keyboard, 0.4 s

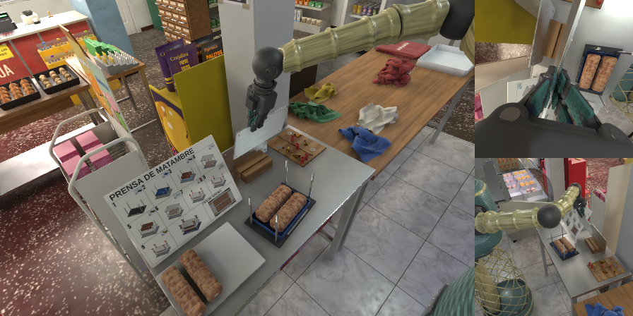R 22 523 717, -17 97 17, 62 24 -75, 5. Base. Camera 1722, -5 69 73, 100 8 0

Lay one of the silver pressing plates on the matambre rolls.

> d29 f9 s55 i12 q1 j11 x4
